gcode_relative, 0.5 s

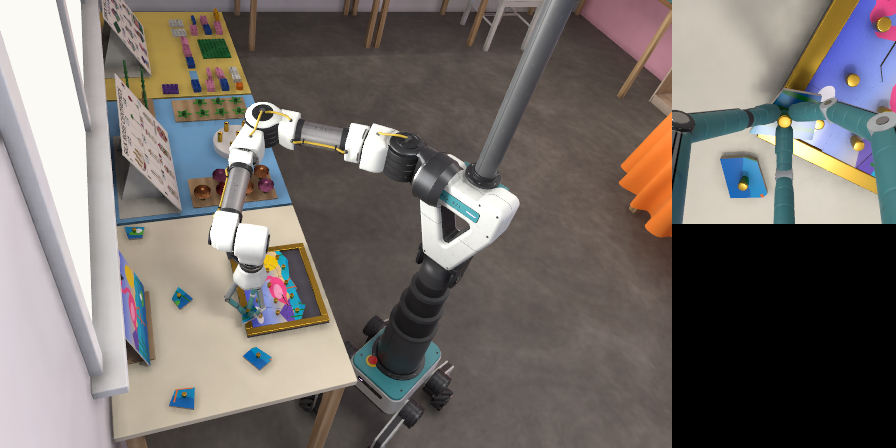R 479 -298 64, 1 0 -100, -86 51 -1, 8, tips 0 -10 199, 9 5 199, -9 5 199. Base. Camera 1061 311 1328, -58 -39 -72, -67 72 16

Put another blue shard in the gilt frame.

G91 G1 X-106.5 Y65.0 Z-0.2 A0.3 B0.2 C-14.2 S0.0
